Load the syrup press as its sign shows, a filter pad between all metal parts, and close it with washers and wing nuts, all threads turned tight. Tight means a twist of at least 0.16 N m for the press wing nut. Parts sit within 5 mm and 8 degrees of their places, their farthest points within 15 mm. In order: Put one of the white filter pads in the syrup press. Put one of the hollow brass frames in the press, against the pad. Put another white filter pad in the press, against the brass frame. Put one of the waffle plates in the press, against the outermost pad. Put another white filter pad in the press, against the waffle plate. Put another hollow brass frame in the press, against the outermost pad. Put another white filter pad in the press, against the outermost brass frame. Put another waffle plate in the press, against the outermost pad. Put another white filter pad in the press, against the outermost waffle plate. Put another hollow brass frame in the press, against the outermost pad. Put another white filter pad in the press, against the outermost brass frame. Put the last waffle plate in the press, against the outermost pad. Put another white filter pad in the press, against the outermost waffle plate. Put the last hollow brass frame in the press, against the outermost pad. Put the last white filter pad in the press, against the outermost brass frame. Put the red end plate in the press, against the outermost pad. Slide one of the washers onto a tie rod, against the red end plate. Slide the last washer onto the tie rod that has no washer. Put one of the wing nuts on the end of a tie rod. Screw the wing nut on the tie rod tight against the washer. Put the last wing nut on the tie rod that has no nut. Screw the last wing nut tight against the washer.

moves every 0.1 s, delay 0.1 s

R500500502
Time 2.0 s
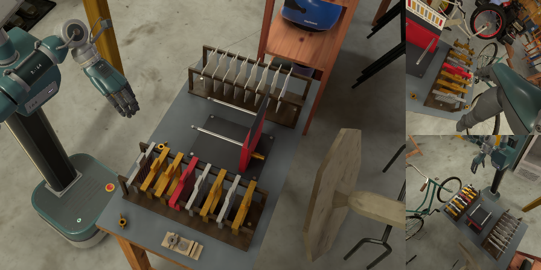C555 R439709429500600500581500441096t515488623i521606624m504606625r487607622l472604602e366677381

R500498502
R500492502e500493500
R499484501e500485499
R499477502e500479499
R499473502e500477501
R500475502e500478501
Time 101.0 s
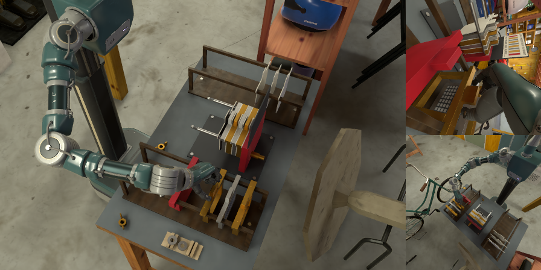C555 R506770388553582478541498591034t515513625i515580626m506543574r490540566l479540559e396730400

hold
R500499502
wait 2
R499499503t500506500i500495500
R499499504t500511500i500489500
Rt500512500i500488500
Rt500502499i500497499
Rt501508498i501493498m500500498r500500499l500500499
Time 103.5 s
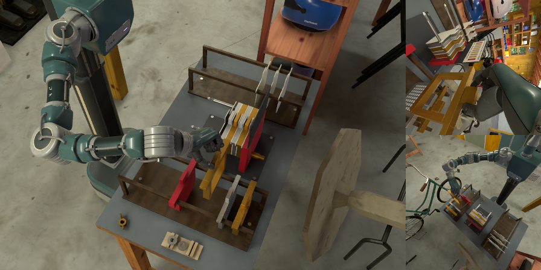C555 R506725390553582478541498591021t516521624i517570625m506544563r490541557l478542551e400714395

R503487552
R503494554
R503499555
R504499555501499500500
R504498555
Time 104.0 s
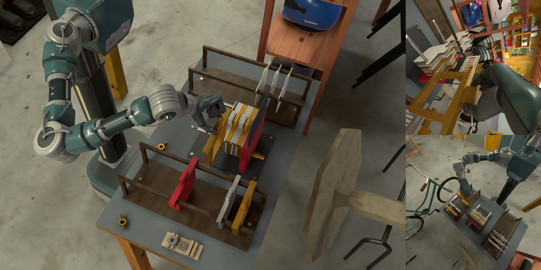C555 R509720416553582477541498591021t516521624i517571625m506545563r490543556l478542551e402713395

R503498555
R502498555e517499503
R503498555e520499504
R503500554e524500506
R503503552e526503508
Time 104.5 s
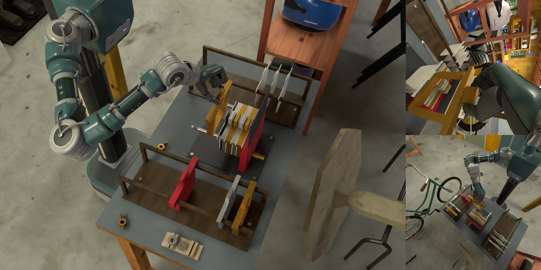C555 R512720444553582478541498591021t516521624i517571625m506545563r490543556l478542551e412714397

R502514541e518508507
R500525528e507513505
R499525513e500513503
R499516504e497508501
R499507502
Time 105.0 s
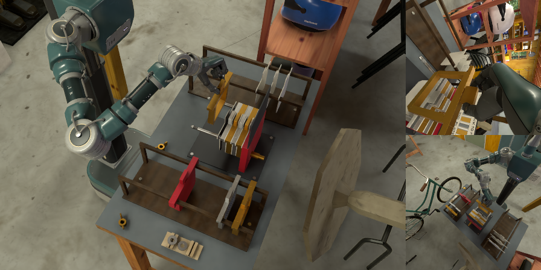C555 R514730459553582478541498591021t517521624i517571625m506545563r490543556l478542551e420718400

hold
hold
hold
R499503501
R499509501
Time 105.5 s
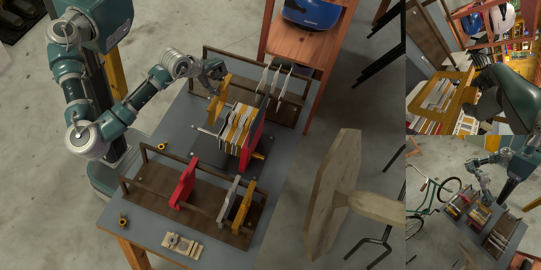C555 R513732459553582478541498591021t517521624i517571625m506545563r490543556l478542551e419719400

R500517501
R501523501
R502533500
R502539500
R502542500
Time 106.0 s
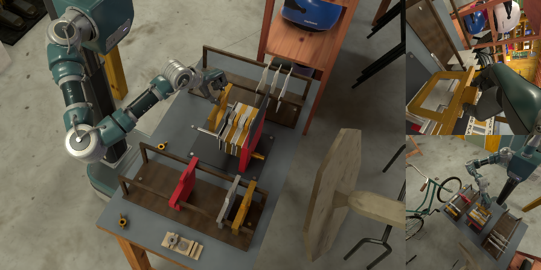C555 R515745458553582478541498591021t517521624i517571625m506545563r490543556l478542551e417724401

R503540500
R506530498
R509519497
R510508497
R508502498
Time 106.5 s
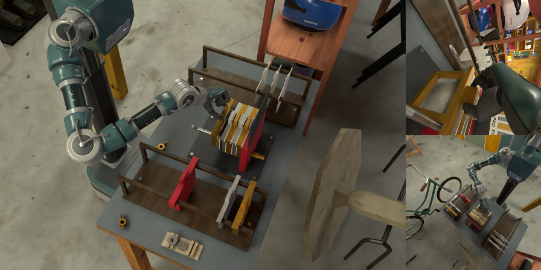C555 R518762456553582478541498591021t517521624i517571625m506545563r490543556l478542551e414733403

R504500500
R500502502
R498502502
hold
hold
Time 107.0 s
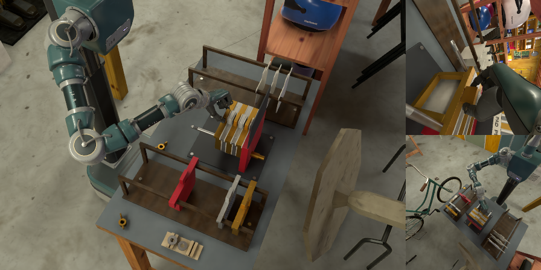C555 R520764456553582478541498591021t516521624i517571625m506545563r490543556l478542551e415734404

hold
R500499502t500511498i500489498
Rt501500500i500499500
Rt500499500i500501500
Rt500499500i501501500
